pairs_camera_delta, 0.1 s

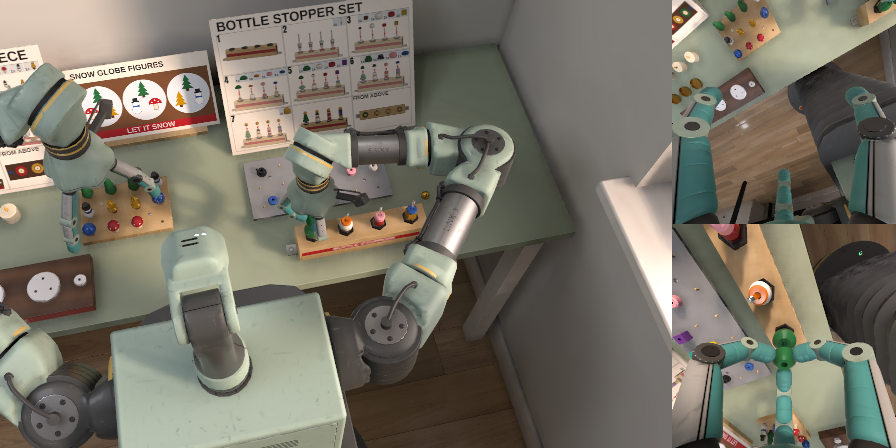R -45 -6 1369, -3 47 88, -67 65 -37, 21, tips 0 -19 131, 16 9 132, -15 9 132. L -361 -38 1074, -3 47 88, 98 -18 13, 142, tips 0 82 147, 71 -41 147, -71 -41 147. Base. Camera 1315, 3 -47 -88

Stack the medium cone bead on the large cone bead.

R: position x=-1 y=+12 z=+20 grip=-15 thumb thumb_x=+0 thumb_y=+6 thumb_z=-3 index index_x=-10 index_y=-4 index_z=-6 middle middle_x=+8 middle_y=-4 middle_z=-5 | L: position x=+0 y=+0 z=+0 | base forward=+0 left=+0 turn_left=+0.0
